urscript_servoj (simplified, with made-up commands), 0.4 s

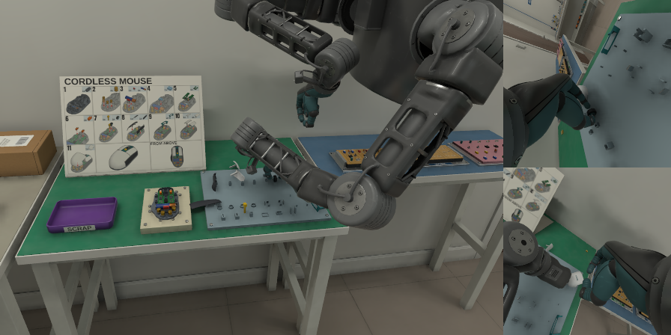R joints 94 4 -106 130 105 -105 -143, 201 -52 213, 0 1 -100, -1 -100 -1, 5, tips 17 33 106, 18 62 108, 6 43 74, -10 40 66. L joints 28 12 -68 93 76 -86 -126, 247 -112 22, -1 -50 -87, 100 -4 1, 8, tips 15 -30 124, 16 -63 126, 7 -43 74, -10 -40 66. Torso joints 422. Base. Camera 530 780 587, -20 -84 -50, -98 20 5
right: servoj([1.6396, 0.0629, -1.8454, 2.2650, 1.8344, -1.8346, -2.4920])
right: rq_move(242)
right: set_thumb([0.017, 0.033, 0.106])
right: set_index([0.018, 0.062, 0.108])
right: set_middle([0.006, 0.043, 0.074])
right: set_ring([-0.010, 0.040, 0.066])
left: servoj([0.4909, 0.2047, -1.1912, 1.6285, 1.3219, -1.5051, -2.1944])
left: rq_move(233)
left: set_thumb([0.015, -0.030, 0.124])
left: set_index([0.016, -0.063, 0.126])
left: set_middle([0.007, -0.043, 0.074])
left: set_ring([-0.010, -0.040, 0.066])
set_torso([0.422])
set_base([0.000, 0.000, 0.0000])

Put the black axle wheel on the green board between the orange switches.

right: set_middle([0.006, 0.044, 0.074])
right: set_ring([-0.010, 0.040, 0.065])
left: servoj([0.4908, 0.2047, -1.1914, 1.6286, 1.3216, -1.5048, -2.1934])
left: rq_move(253)
left: set_thumb([0.015, -0.035, 0.124])
left: set_index([0.016, -0.057, 0.126])
